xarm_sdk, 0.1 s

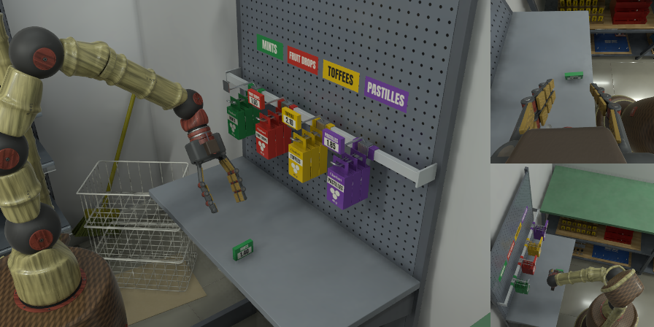R 491 156 135, 36 -47 -81, -79 -62 1, 74. Base. Camera 604 -994 924, -4 86 -51, 100 3 -4
arm.set_servo_cartesian([490.8, 156.4, 135.5, 179.6, -36.0, -51.8])
arm.set_gripper_position(475)
base.move(0.0, 0.0, 0.0)

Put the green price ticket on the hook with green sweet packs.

arm.set_servo_cartesian([505.7, 131.0, 96.7, 180.1, -35.5, -50.6])
base.move(0.1, -0.1, 0.0)
